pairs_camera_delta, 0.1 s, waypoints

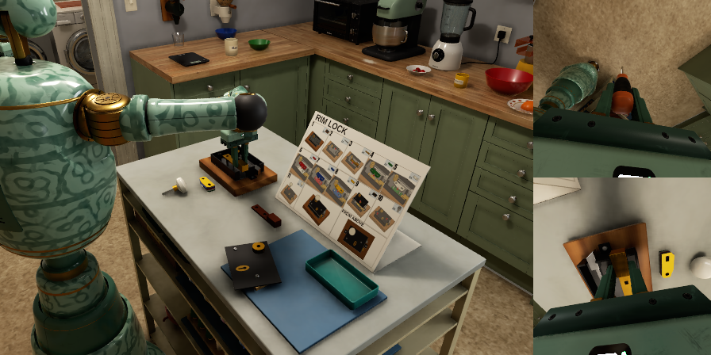R -86 -52 1456, 0 85 52, -82 30 -49, 23. L -897 -375 1623, 0 86 51, 34 -48 81, 28. Base. Camera 797, 0 -86 -52

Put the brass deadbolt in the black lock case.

R: position x=+0 y=+9 z=+5 rotation rx=+0.0 ry=+0.4 rz=+0.2 grip=-23 | L: position x=+0 y=+0 z=+0 rotation rx=+0.0 ry=-0.2 rz=-0.3 grip=-28
